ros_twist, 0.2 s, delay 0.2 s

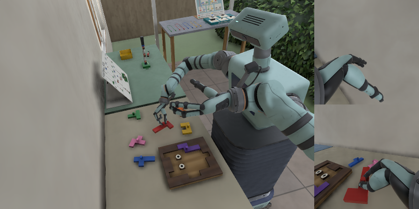R 470 -149 81, -10 74 -67, 99 12 -1, 3, tips 13 27 105, 13 49 105, 6 37 53. L 473 215 549, 63 -77 8, -77 -61 16, 81, tips 13 10 103, 18 -89 104, 3 -89 105. Base. Camera 607 590 848, -12 -76 -64, -97 23 -10

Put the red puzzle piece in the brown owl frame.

right_twist: {linear: {x: -0.019, y: 0.236, z: 0.002}, angular: {x: 0.00, y: 0.02, z: -0.28}}
right_gripper: {position: 0.000}
right_thumb: {thumb_x: 0.000, thumb_y: 0.000, thumb_z: 0.000}
right_index: {index_x: 0.000, index_y: 0.000, index_z: 0.000}
right_middle: {middle_x: 0.000, middle_y: 0.000, middle_z: 0.000}
left_twist: {linear: {x: 0.000, y: 0.000, z: 0.000}, angular: {x: 0.00, y: 0.00, z: 0.00}}
left_gripper: {position: 0.081}
left_thumb: {thumb_x: 0.000, thumb_y: 0.000, thumb_z: 0.000}
left_index: {index_x: 0.000, index_y: 0.000, index_z: 0.000}
left_middle: {middle_x: 0.000, middle_y: 0.000, middle_z: 0.000}
cmd_vel: {linear: {x: 0.000, y: 0.000}, angular: {z: 0.00}}
